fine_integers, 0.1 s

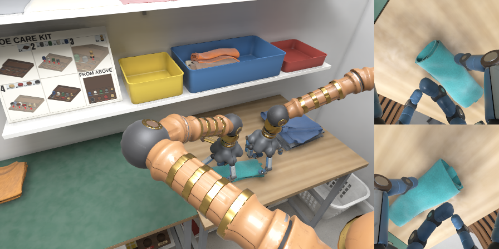R 681 -41 94, 14 7 -99, -99 2 -14, 104, tips 0 -62 179, 139 0 161, 0 62 179, 22 0 137. L 694 110 94, 14 -8 -99, 99 -2 14, 99, tips 0 60 179, 140 0 161, 0 -59 179, 23 0 138. Base. Camera 85 512 920, 72 -27 -64, -35 -94 1
68128,-4144,9417,-20963,21324,-732,10436,0,-6195,17888,13857,-15,16131,-18,6202,17885,2236,-20,13737,69419,11004,9365,21441,20806,740,9908,0,5959,17870,13967,3,16099,32,-5909,17885,2276,14,13754,0,0,0

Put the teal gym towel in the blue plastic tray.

68241,-4199,9129,-21039,21409,-603,10477,0,-6185,17892,13973,-16,16030,-18,6223,17843,2241,-21,13760,69637,10838,9122,21531,20903,595,9936,0,5970,17867,13983,3,16117,32,-5920,17856,2264,14,13777,1,14,1
